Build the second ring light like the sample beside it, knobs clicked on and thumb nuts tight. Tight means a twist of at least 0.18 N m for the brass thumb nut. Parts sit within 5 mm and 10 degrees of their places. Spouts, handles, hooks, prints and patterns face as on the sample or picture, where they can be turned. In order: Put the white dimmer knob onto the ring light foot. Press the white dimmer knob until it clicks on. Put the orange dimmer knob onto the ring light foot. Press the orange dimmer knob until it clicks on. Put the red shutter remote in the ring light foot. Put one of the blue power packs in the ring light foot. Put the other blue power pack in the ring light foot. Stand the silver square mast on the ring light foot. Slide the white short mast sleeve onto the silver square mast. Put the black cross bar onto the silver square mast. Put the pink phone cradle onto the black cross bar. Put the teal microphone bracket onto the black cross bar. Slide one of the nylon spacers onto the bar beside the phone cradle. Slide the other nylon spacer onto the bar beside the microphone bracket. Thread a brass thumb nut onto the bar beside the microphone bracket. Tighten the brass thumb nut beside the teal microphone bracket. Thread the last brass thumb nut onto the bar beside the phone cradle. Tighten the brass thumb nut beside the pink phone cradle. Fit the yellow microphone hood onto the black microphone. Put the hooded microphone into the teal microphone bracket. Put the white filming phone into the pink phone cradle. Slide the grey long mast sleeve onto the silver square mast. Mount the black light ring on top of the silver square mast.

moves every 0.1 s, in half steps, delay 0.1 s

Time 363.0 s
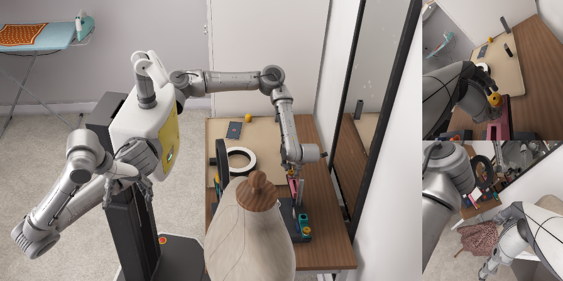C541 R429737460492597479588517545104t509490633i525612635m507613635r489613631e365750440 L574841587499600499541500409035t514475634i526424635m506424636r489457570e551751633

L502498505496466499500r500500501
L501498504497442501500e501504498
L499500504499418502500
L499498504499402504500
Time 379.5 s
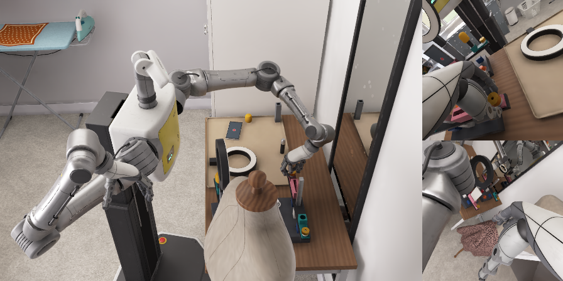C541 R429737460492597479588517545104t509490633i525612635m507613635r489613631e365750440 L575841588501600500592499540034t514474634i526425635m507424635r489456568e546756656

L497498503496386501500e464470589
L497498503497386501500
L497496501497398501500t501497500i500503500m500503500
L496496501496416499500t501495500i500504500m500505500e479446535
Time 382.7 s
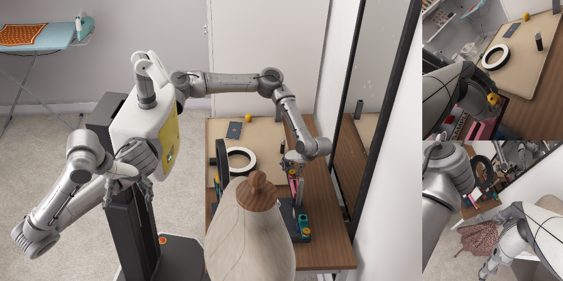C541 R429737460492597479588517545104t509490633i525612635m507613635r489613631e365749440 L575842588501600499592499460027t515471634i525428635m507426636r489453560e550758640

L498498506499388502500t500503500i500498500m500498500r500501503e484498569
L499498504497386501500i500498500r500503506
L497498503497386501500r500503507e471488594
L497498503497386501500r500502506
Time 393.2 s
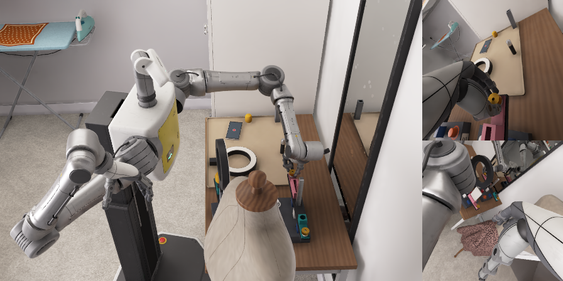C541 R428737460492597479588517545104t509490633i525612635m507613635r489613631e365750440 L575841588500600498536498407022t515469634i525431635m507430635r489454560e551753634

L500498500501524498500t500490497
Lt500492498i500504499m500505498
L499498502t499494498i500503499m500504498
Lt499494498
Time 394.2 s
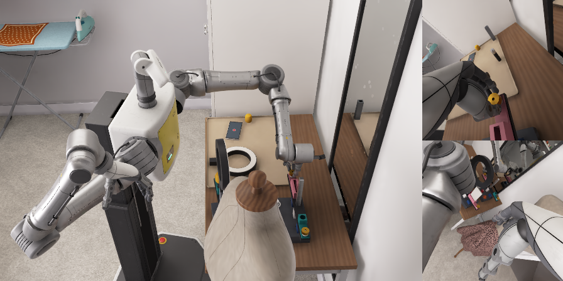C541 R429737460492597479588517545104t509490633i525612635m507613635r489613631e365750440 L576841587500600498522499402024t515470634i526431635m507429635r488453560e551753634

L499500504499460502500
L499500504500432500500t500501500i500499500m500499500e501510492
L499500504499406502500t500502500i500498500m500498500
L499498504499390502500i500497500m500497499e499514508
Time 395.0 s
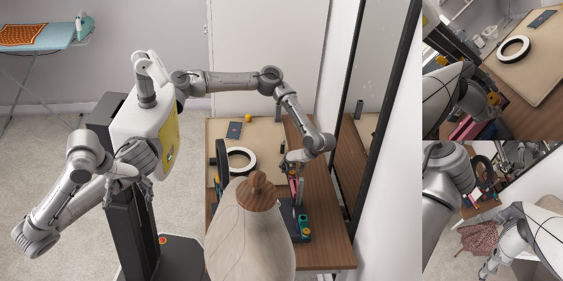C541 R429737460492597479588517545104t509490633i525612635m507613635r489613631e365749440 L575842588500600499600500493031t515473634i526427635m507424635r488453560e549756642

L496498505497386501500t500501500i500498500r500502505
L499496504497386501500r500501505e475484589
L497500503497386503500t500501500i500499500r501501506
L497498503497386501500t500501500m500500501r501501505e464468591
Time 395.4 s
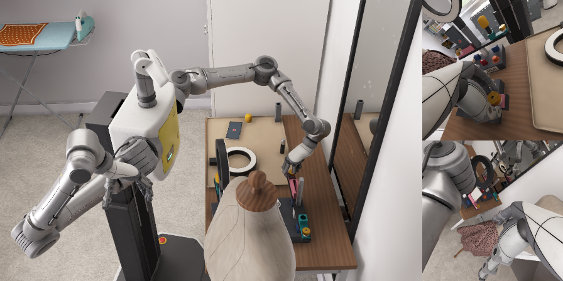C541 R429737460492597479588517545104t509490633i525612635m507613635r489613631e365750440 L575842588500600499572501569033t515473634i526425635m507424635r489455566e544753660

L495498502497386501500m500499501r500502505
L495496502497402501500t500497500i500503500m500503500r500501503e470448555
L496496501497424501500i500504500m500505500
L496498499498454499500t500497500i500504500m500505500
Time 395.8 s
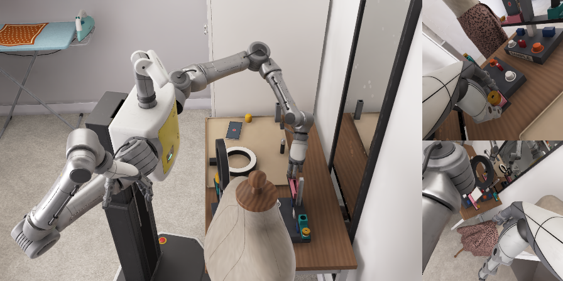C541 R428737461492597479588517545104t509490633i525612635m507613635r489613631e365750440 L575842588499600499510501600029t515472634i526427635m507426635r489457571e539743671

L496498501499486497500t500497500i500504500m500499500
L497500503499516497500i500504501
L499500504498540499500t500497500i500504500e506538496
L499500504498570499500t500499500i499501500m500502500
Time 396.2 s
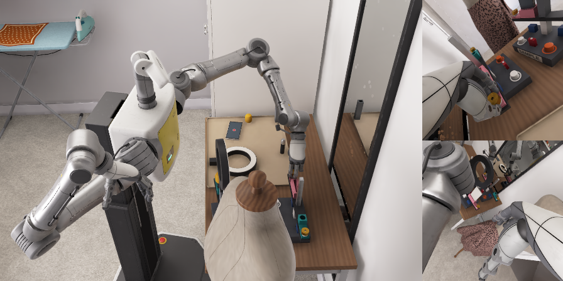C541 R429737460492597479588517545104t509490633i525612635m507613635r489613631e365750440 L575842588500600499516501599025t515470634i526431636m507425635r489457571e539744672

L499498502499596497500t500495499i499502499m500505499r500500499
L499500502501610498500t500491497i499504498m499506498r500500497e534554427
L498498499501614498500t501489497m499506498e539532408
L499498497501614498500t500490497i500503499m500506498r500500497
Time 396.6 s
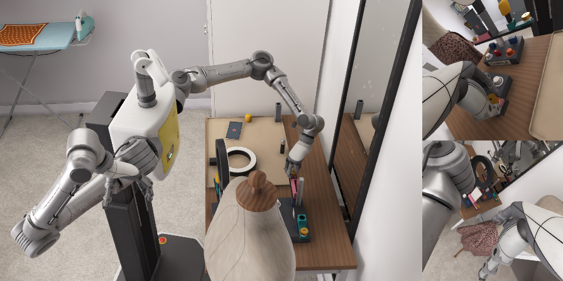C541 R429737461492597479588517545104t509490633i525612635m507613635r489613631e365749440 L575842589500600498578501562020t516467633i525434634m506428635r489456569e544754660

L499500497501616498500t500490498r500500497e532518399
L499498496503616499500t500491498r500500497
L499498496503616497500t500491498r500500497e521506410
L499498496501614496500t500491498r500499497
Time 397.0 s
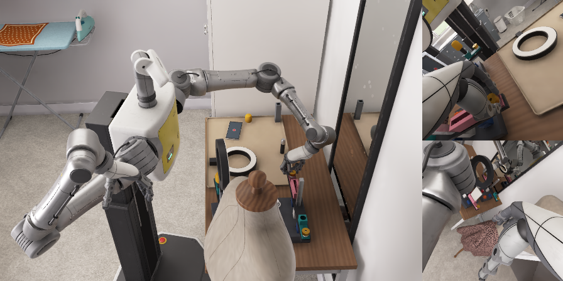C541 R429737460492597479587517545104t509490633i525612635m507613635r489613631e365750440 L575842588500600497599500485020t516467633i526434634m507427635r489456565e549757642

L499498496501616496500t500491497r500499497e510492442
L499498497501614496500t500491498m499507498r500499497
L499498497501614496500t500492498r500499498
L498498499501602496500t500492498m500507498r500499499e503482484
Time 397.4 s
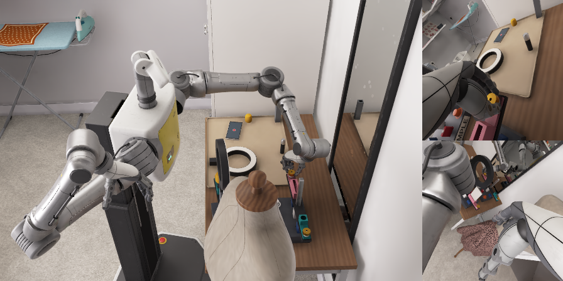C541 R429737460492597479588517545104t509490633i525612635m507613635r489613631e365750440 L576842588499600497556498417020t516467633i526434634m506427635r489455561e551755635

L498498499501580496500t500492498r500498499
L497498501501548498500t500491498
L497498501501516498500t500492498m500506498
L499498502501484498500t500496499i500501500m500503499r500501500
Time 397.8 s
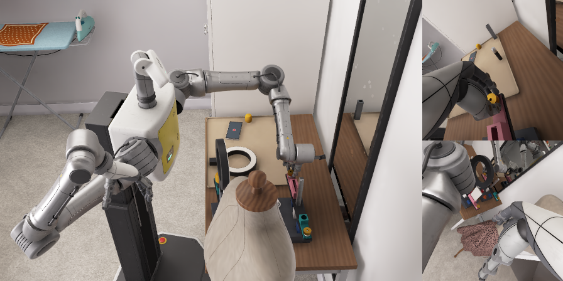C541 R429737460492597479588517545104t509490633i525612635m507613635r489613631e365750440 L575842587499600498521498402020t516467634i525434634m507427635r489453560e551753634

L499498504500460500500t500500499i500499500m499500500
L499500504499430502500t500501500m500499500
L499500504499404502500i500499500
L499500504499390502500t500501500i500498500m500499500e499518508
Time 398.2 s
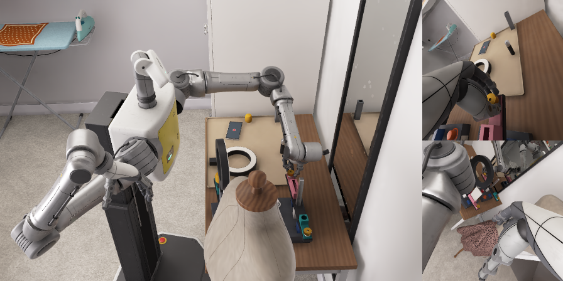C541 R429737460492597479588517545104t509490633i525612635m507613635r489613631e365750440 L575842588500600498564499423023t516468634i526433634m507424636r489454560e551756634

L499498504499388502500t500502500i500497500
L497498503499388502500t499504500i500496500m500498499e495508538
L497498503499388502500i500496500
L497498501499386502500t500502500e487500567
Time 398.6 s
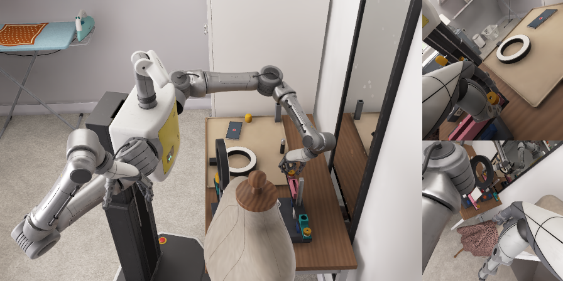C541 R429737460492597479588517545104t509490633i525612635m507613635r489613631e365750440 L575842588500600499600500494030t515472634i526428635m507422635r489454560e549757643

L497500503499388504500
L497498501497388501500m500501500e472484590
L497498503497388501500m500502500r500501502
Re500496500 L496498505497386501500t500502500i500498500r500501506e462468590
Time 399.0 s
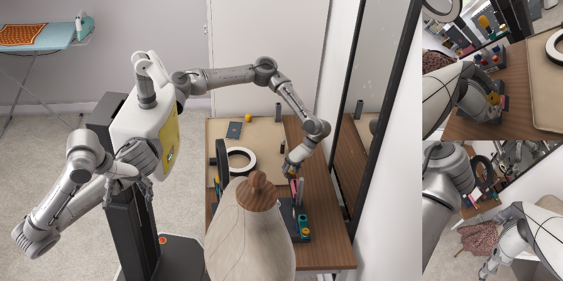C541 R429737460492597479588517545104t509490633i525612635m507613635r489613631e365750440 L575842588500600499572501569031t515472633i526427634m507422635r489455561e544754661

L496498505497386501500t500502501i500498501m500499501r500502511
L495496502498402499500t500498501i500502501m500502501e473446552
L496498501498424499500m500504500
L496498499498456499500t501495500i500505500m500505500r500500501
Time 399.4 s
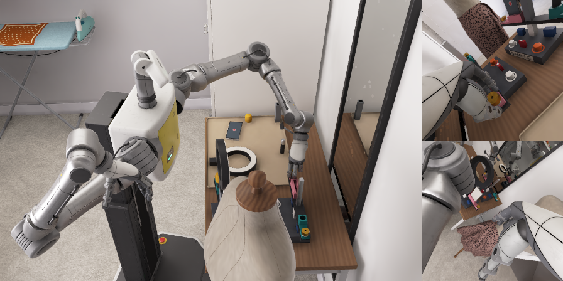C541 R428737461492597479588517545104t509490633i525612635m507613635r489613631e365750440 L575842588499600499509501600029t515471634i526428636m507425635r489457571e538743672

L496498499498488499500t501495500i500505500m500505500
L497500503501518498500t501495500i500505500m500505500
L498502506501540498500t500501500i500506500m500501500
L499500504499568497500t500495499i499502499m500503499r500500499e516552478
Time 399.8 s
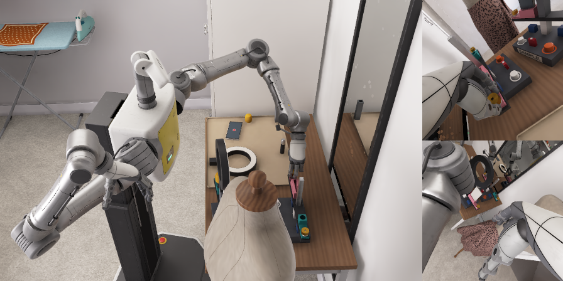C541 R429737460492597479588517545104t509490633i525612635m507613635r489613631e365750440 L575842588500600499516501599024t515470635i526432636m507428636r489457572e538746673

L499498502498596499500t501490497i499503498m500505498r500500497
L498498499500612500500t501485496i499505498m499507497r500500497e539546420
L498498499501614498500t501487496r500500497
L500498500501614498500t501488497r500500497e535522402
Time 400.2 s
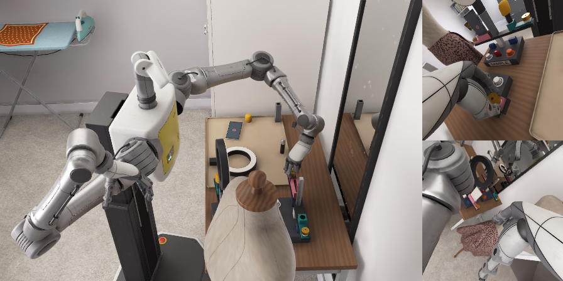C541 R429737460492597479588517545104t509490633i525612635m507613635r489613631e365750439 L575842588500600498578501562021t515468634i526432635m506429635r489456568e544755660

L500498500501616498500t501488497i499506498m500506498r500500497
L500498500503616497500t501488497r500500497e527508399
L498500499503614497500t501488497r500499497
L500498500503614497500t501488497r500499497e512498430
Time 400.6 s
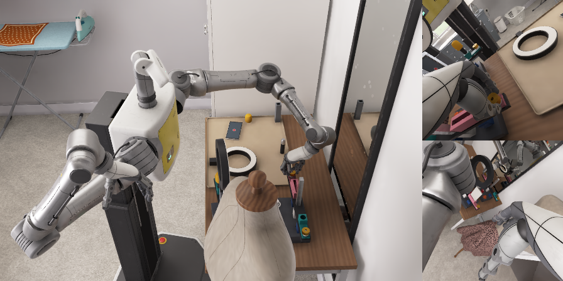C541 R429737460492597479588517545104t509490633i525612635m507613635r489613631e365750440 L575842588499600497599500485021t515468634i526432635m506429635r489456564e549758642

L500498500501614496500t501488497r500499497
L500498500501616496500t500488497r500499498e506488460
L500500500501614496500t500488497r500499498
L500498500501600496500t500488497r500499499
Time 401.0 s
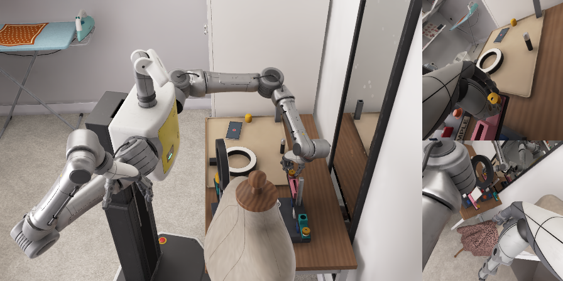C541 R429737460492597479588517545104t509490633i525612635m507613635r489613631e364749440 L576842588499600497556499417022t515468634i526432635m506429635r489455561e551756635

L498498499501580496500t500488497r500499499e503484499
L497498501501550496500t500488497
Lt500488497
L499496502500504500500t500488497
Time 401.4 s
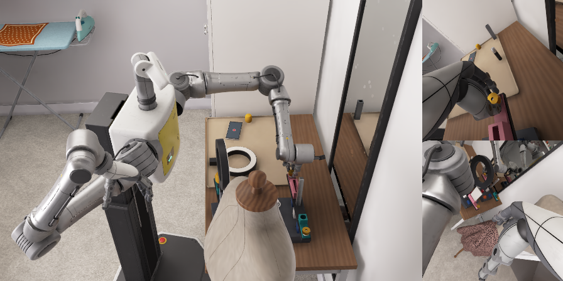C541 R429737460492597479588517545104t509490633i525612635m507613635r489613631e366750439 L575842587500600498520499402022t515468634i526432635m506429635r489454560e551754635

Lt500488497
L499498502t500488497
Lt500489497i499505499m500505498
L499498502501498498500t500495499i499502499m500502499
L497496501501496498500t500501500i500500499m500499500
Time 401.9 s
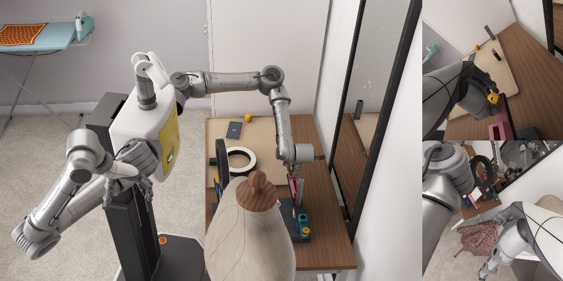C541 R429737460492597479588517545104t509490633i525612635m507613635r489613631e366750439 L576842587499600499520499402022t515468634i526432635m506429635r489454560e551754635

L497496501501480498500i500499500
L499496502500460500500
L499500504500432500500t500501500i500499500m500499500
L498498506500406500500t500502500i500498500m500498500e499516502
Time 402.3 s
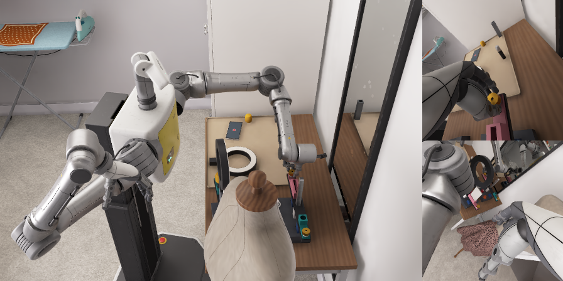C541 R429737460492597479588517545104t509490633i525612635m507613635r489613631e366750439 L576841587500600499540499408025t515470634i526431635m506427636r489454560e551755634

L498500506499390502500t499505500i500494500m500495500r500501502
L498498506499388502500r500502505e495508526
L499498504499388502500m500498500r500503507
L497498503497386501500m500501500r500502507e491504556
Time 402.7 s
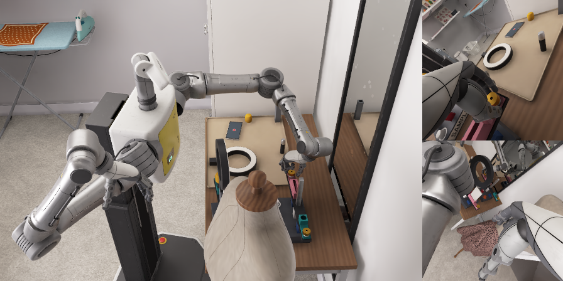C541 R429737460492597479588517545104t509490633i525612635m507613635r489613631e365750439 L576841588501600500593499463035t514474634i526425635m506422636r489455564e550757639

L496500505497386501500m500502500r500500505
L496498505497388501500r500500503e478492586
L497498503497386501500r500500502
L497498503497386501500e467476592
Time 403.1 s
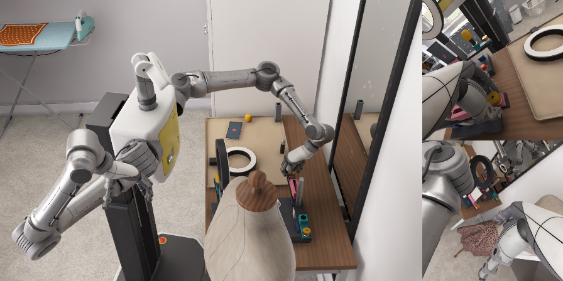C541 R429737460492597479588517545104t509490633i525612635m507613635r489613631e366750439 L575841588500600500590500544035t514475634i526425635m506424636r489457570e546756656

L494498504498386499500
L497496503498388499500t500499500m500501500
L497496501496402499500t501495500i500503500m500505500e470450555
L496498501496422499500t501494500i500504500m500506500
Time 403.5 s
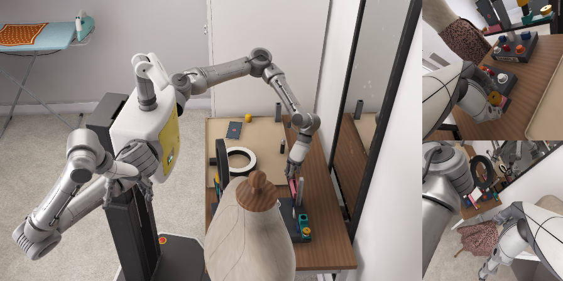C541 R429737460492597479588517545104t509490633i525612635m507613635r489613631e366750439 L575841588499600501529499596033t514474634i526425635m506425636r489457571e539747671

L496498501496454499500t501495500i500504500m500506500
L496498501496486499500t501496500i500504500m500506499
L497500501499518497500t500501500i500504500m500500499
L499500504501542498500t500499499i499500500m500502499e507532492
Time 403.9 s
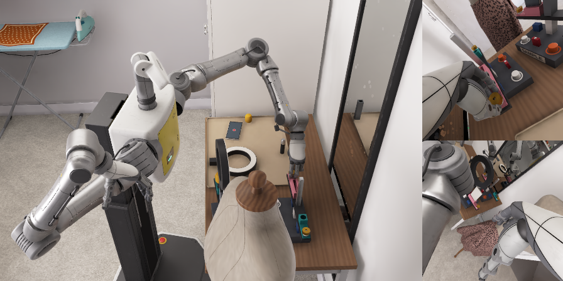C541 R429737460492597479588517545104t509490633i525612635m507613635r489613631e366750439 L575841588500600499504501600024t515470635i526429635m506430636r489457571e538744673

L499500504501568498500t501493499i499501500m500504499
L499498502500594500500t501488497i499504498m500506498r500500497e527556452
L497500501500610500500t501487497i499508498m500507498e537550424
L497498501500616500500t501489497r500500497
